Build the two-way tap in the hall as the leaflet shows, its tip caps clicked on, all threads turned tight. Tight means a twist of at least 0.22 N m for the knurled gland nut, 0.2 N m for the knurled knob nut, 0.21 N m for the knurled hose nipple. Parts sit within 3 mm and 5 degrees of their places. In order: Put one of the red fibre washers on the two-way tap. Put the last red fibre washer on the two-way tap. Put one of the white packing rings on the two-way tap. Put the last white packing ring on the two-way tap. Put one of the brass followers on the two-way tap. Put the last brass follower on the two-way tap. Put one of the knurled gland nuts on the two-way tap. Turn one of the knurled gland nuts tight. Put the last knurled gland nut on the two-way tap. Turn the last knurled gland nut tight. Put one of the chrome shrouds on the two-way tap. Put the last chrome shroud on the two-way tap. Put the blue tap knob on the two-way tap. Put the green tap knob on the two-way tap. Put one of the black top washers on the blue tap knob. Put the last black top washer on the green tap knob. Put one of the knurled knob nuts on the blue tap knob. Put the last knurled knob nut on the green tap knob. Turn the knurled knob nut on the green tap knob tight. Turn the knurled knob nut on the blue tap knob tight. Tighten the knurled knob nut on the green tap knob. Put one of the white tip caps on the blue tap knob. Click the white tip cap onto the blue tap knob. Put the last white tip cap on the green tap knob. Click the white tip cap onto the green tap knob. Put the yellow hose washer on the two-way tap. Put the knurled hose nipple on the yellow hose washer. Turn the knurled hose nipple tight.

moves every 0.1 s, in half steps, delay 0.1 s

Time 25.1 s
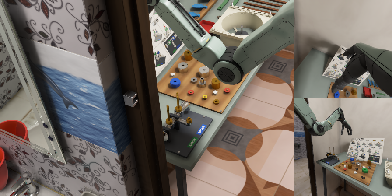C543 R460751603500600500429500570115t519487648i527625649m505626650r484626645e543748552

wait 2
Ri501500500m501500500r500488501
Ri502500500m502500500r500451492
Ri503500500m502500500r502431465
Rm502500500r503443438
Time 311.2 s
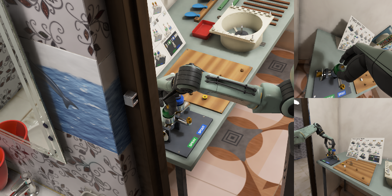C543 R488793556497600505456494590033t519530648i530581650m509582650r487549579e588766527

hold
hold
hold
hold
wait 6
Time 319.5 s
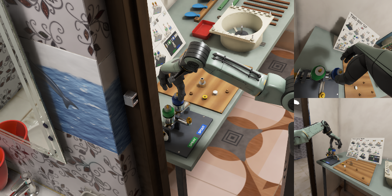C543 R492792575500600500445500583065t520512649i531596650m509596650r487549579e590767533

R457498526t501505500
R473498547t500507499
R510500550t498505499
R543500535t497502500
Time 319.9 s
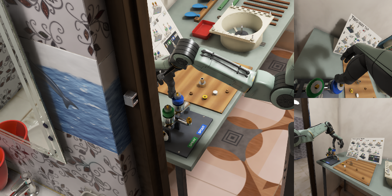C543 R487792583500600500445501583059t522518648i531596650m509596650r487549579e585765536

R553498501t498499500
R542498469
R516500454t500496500
R488502450t501494501
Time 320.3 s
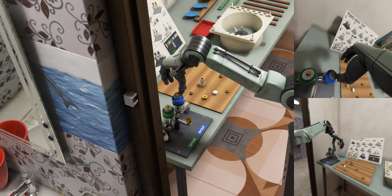C543 R496792580500600500445500583057t516520648i531596650m509596650r487549579e593767534

R465502466t504494501
R457500482t507498501
R484500482t507503500
R520500483t503505500
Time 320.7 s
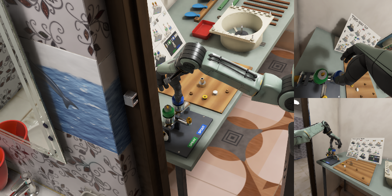C543 R490792574500600500445500583064t520512649i531596650m509596650r487549579e589766533

R546500506t499503500
R551496532
R521498539
R486502528
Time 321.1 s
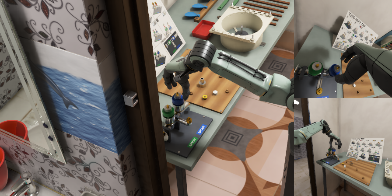C543 R499792578499600500445500583061t520516649i531596650m509596650r487549579e595768533

R472502499
R473500473
R467498472
R463498483t505504500
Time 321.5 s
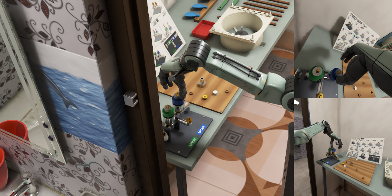C543 R494792576500600500445500583064t515513649i531596650m509596650r487549579e592767533

R485498483t505506500
R519502481t503507500
R546502506t500502500
R552498534t499499500
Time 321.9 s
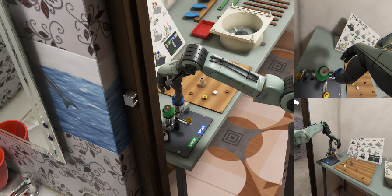C543 R495792574500600500445500583059t521518649i531596650m509596650r487549579e593767532

R523498538
R487500527
R472502499
R471500474
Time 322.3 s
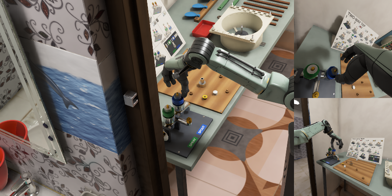C543 R496792579500600500445500583062t517514649i531596650m509596650r487549579e593767533

R465498473
R463498483t505505500
R487498482t505507500
R519500481t503508500
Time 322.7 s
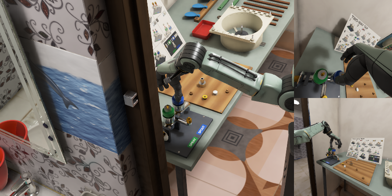C543 R491792574500600500445500583061t520516649i531596650m509596650r487549579e589766533

R544502505t501502500
R551498532t499499500
R526498538
R489500528
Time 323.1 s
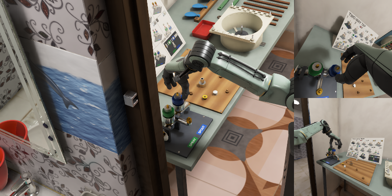C543 R499792578499600500445500583059t520517649i531596650m509596650r487549579e595768533

R472502499
R474502475
R487498475
R494498489t505504500
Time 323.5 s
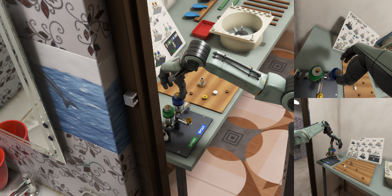C543 R494792576500600500445500583063t516513648i531596650m509596650r487549579e592767533

Rt505504500
Rt504505500
R499500498t503502500i500498500m500498500
R503500490t502502500i500495500m500495500
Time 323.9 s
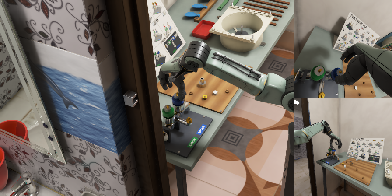C543 R494792576500600500445500583063t519513648i531595650m509595650r487549579e592767533

R508502484501496502500t501502500i500492500m500492500
R508502484503470500500i500490500m500490500
R504502489501442502500t499502500i499500500m499500500
R502502493501432502500t500516499i499496499m499496499r500500499
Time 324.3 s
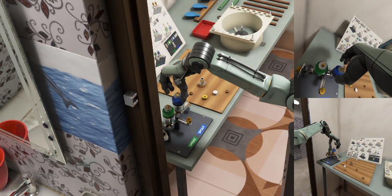C543 R495793573500600501432499573052t520515648i531586650m509586650r487549579e595768532

R504502495501432502500t500502500i500498500m500498500r500500501
R504502495500434503500t500501500i501496500m500496500
R504500495500436503500t500500501i501497501m500497501
R505498496498434501500t500505500i500497500
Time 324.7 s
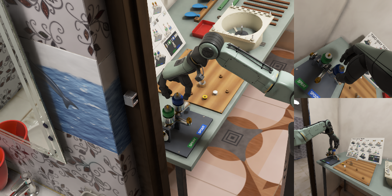C543 R496793571498600501403497524043t520521649i531583650m508584650r487549580e600768534

R507498500498432501500t500506500m500498500
R506500501498432501500t500506500
R504500502498430501500t500505500
R501500502498428501500t500510498i499495499m500495498r500500499
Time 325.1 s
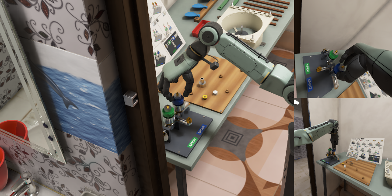C543 R497793571496600500404496471034t520529649i531582650m508582650r487549580e594767541

R500500503498428501500t502524493i499488497m500488496r500500496
R500500503497428500500t500502500i500499500m500499500r500500499
R498498501497428500500t499494502i501506501m500506502r500500501
R497498500497444500500t498492502i501508502m500508502
